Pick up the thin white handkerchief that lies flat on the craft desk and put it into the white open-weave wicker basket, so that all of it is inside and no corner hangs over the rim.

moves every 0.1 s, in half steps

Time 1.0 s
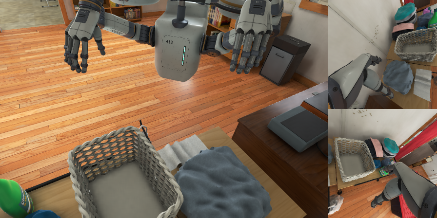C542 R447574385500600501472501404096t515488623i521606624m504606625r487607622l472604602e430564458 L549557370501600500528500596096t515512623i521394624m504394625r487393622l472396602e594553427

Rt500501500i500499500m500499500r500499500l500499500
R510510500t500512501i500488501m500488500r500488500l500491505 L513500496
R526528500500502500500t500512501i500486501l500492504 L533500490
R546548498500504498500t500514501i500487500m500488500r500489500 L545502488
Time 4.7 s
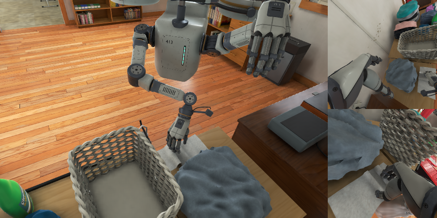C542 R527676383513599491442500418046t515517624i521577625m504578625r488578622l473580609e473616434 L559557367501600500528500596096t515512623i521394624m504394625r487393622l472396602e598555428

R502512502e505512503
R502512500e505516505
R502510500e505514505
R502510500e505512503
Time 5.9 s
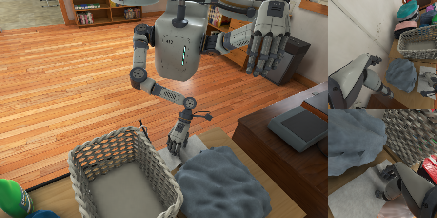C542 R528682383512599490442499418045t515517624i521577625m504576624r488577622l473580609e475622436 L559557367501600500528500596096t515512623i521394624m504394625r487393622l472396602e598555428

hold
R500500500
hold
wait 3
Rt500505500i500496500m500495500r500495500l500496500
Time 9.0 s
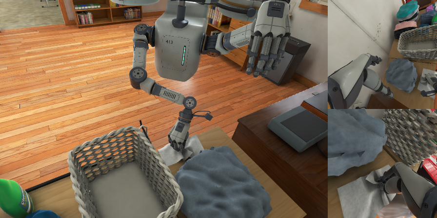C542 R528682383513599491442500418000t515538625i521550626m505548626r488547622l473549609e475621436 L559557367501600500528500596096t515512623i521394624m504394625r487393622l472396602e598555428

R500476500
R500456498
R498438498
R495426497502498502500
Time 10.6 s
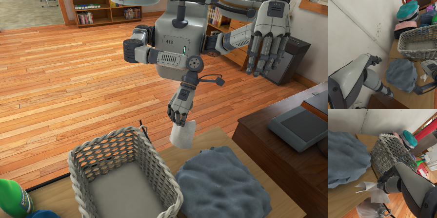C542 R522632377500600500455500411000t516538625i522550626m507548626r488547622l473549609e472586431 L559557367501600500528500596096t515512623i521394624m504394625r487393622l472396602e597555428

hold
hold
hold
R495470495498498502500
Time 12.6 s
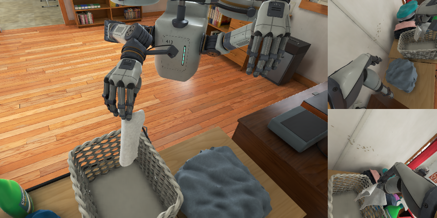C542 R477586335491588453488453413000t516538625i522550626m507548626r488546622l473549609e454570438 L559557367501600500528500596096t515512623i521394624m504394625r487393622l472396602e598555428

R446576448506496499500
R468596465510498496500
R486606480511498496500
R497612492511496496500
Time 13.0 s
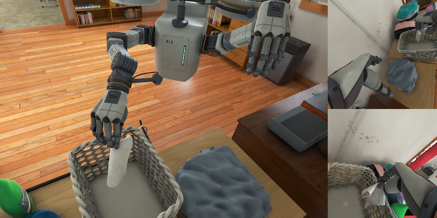C542 R471607329494592460489460409000t516538625i522550626m507548626r488546622l473549609e456581435 L559557367501600500528500596096t515512623i521394624m504394625r487393622l472396602e598555428

R499612496510498496500
R500612498506500499500
R502608500
R500596500502498500500
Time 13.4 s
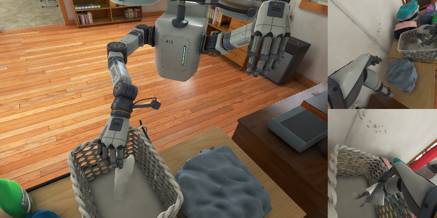C542 R471631329495593464490464407000t516538625i522550626m507548626r488546622l473549609e455591434 L559557367501600500528500596096t515512623i521394624m504394625r487393622l472396602e598555428

R498584500
R500566500
R502548500
R500526500
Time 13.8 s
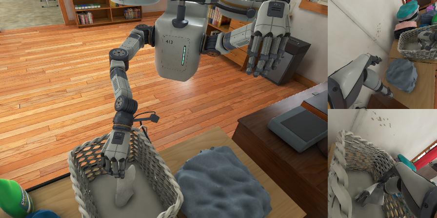C542 R471644329496593464490464407000t516538625i522550626m507548626r488546622l473549609e456599433 L559557367501600500528500596096t515512623i521394624m504394625r487393622l472396602e598555428

R500508500
hold
hold
hold
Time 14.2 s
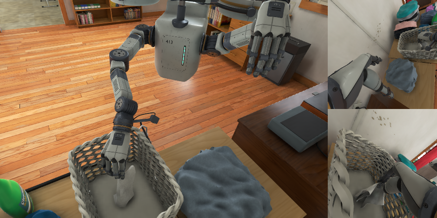C542 R471645329496593464490464407000t516538625i522550626m507548626r488546622l473549609e456599433 L559557367501600500528500596096t515512623i521394624m504394625r487393622l472396602e598555428

Rm498490494
Rt502528487i498486494m497494496r500504500l499503501
Rt500509495i499501499m498505499r499512500l498510501
Rt499491499i499513501m498520502r499517501l499516501
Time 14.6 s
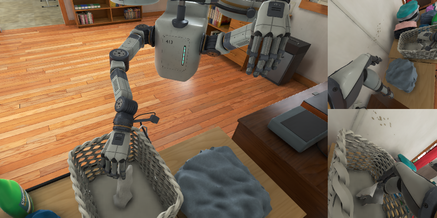C542 R471644329496593464490464407000t516540624i524552626m505551625r487554622l471555610e456599433 L559557367501600500528500596096t515512623i521394624m504394625r487393622l472396602e598555428

Rt499486500i497517500m500516500r500518501l500517500
Rt500484501i498516499m499513499r501510499
Rt499493500i499508499r501505499l501505499
Ri499502500
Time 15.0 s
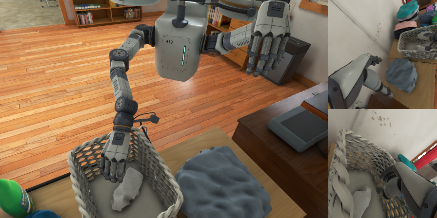C542 R471644329496593464490464407027t515526624i521568625m504567625r488568622l472569609e456599433 L559557367501600500528500596096t515512623i521394624m504394625r487393622l472396602e598555428

Rt500498500i500502500m500503500r500503500l501503500
R500486502t500486500i500513500m500514500r500514500l500515500
R499466506t500476500i500523500m500519501r500522500l499523499
R498444513m500517501l500519498
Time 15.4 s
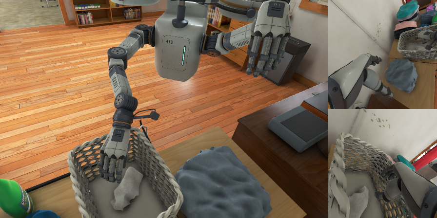C542 R471640330496593464490464407061t515509625i521586626m504583626r488585622l472589609e455597434 L559557367501600500528500596096t515512623i521394624m504394625r487393622l472396602e598555428

R499430516m500512500r500511500
R499416518
R500404522r500502500
R498402535
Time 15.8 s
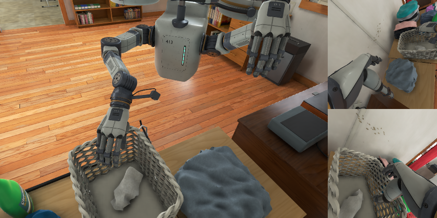C542 R471620334496593464490464407075t515501624i521591625m504592625r488592622l473592608e448588436 L559557367501600500528500596096t515512623i521394624m504394625r487393622l472396602e598555428

R496410547
R495424564e449462535
R495440578e442472542
R495458578
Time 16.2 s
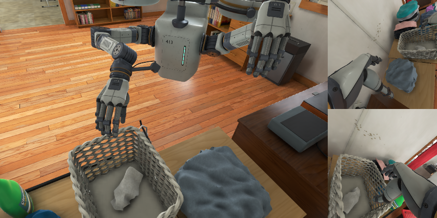C542 R470605349496593464490464407075t515501624i521591625m504592625r488592622l473592608e438579444 L559557367501600500528500596096t515512623i521394624m504394625r487393622l472396602e597555428

R494472574
R494484562
R496488545
R499494527
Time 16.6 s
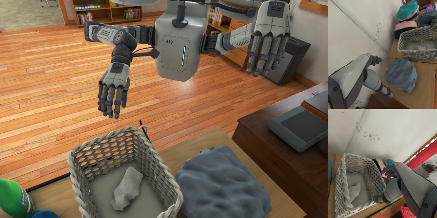C542 R469601361496593464490464407075t515501624i521591625m504592625r488592622l473592608e430576452 L559557367501600500528500596096t515512623i521394624m504394625r487393622l472396602e597555428

R500498510
hold
hold
hold
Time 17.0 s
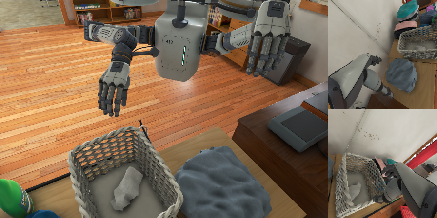C542 R469601361496593464490464407075t515501624i521591625m504592625r488592622l473592608e429576452 L559557367501600500528500596096t515512623i521394624m504394625r487393622l472396602e597555428

hold
hold
hold
hold
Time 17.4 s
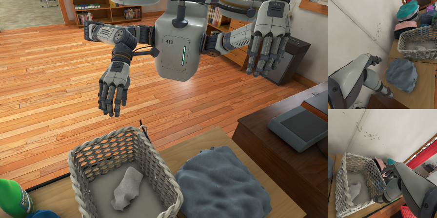C542 R469601361496593464490464407075t515501624i521591625m504592625r488592622l473592608e429576452 L559557367501600500528500596096t515512623i521394624m504394625r487393622l472396602e597555428

done
